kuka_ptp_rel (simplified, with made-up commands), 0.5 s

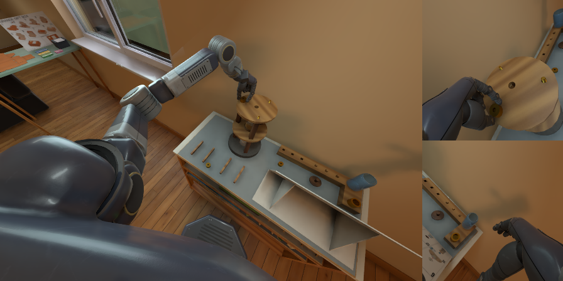R joints 86 57 -37 82 61 -95 -30, 392 -572 300, 0 0 -100, 100 0 0, 96, tips 15 -12 123, 21 106 124, 4 106 125, -13 107 122, -28 104 102. L joints 28 79 -65 69 74 -72 -7, 625 95 322, 0 0 -100, -74 68 0, 4, tips -1 -33 124, 30 -59 126, 7 -45 69, -10 -42 62, -21 -41 56. Torso joints 654. Base. Head 23 55. Camera 100 27 724, 53 23 -82, 39 -92 0

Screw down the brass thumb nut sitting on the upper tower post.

L: PTP_REL {A1 0.13, A2 -0.09, A3 -0.02, A4 0.22, A5 -0.05, A6 0.00, A7 0.06}
L: GRIP(17.1)
L: SET_thumb({thumb_x 16.3, thumb_y 8.2, thumb_z -0.3})
L: SET_index({index_x -15.7, index_y -7.8, index_z -0.6})
